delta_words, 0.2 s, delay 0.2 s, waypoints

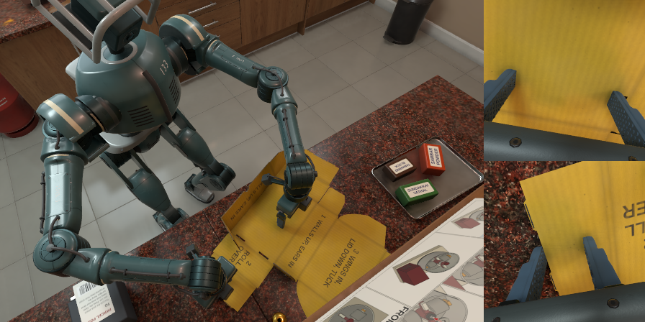R -93 834 147, 6 100 7, 62 -9 78, 42. L 113 834 362, 0 100 0, 62 0 78, 103. Base. Camera 849, -4 84 55, 100 5 0

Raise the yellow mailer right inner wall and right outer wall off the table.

R right 10 up 20 away 5 tipaway 1 close 2 L right 1 down 22 near 1 tipleft 1 open 1 B501500501
